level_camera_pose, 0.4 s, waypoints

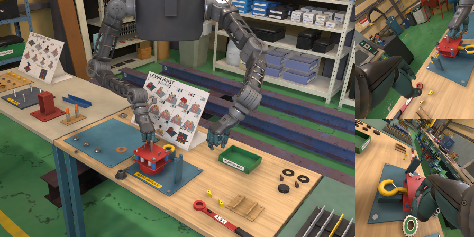R -111 858 1391, 2 100 0, 39 0 -92, 4, tips 19 34 106, 18 62 108, 7 44 64, -10 42 57. L 168 732 1178, 0 100 1, 93 -1 37, 17, tips 15 -25 125, 15 -70 125, 6 -43 74, -10 -40 66. Base. Camera 947, 1 46 89, 100 -2 0
R472715598502600500539500408004t500500500i500500500m500500500r500500500 L542683544500600501593499537017t500500500i500500500m500500500r500500500 B500500500

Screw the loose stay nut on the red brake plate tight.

R472714598501600499479500402000t500506497i501493497m500501499 Li500500499
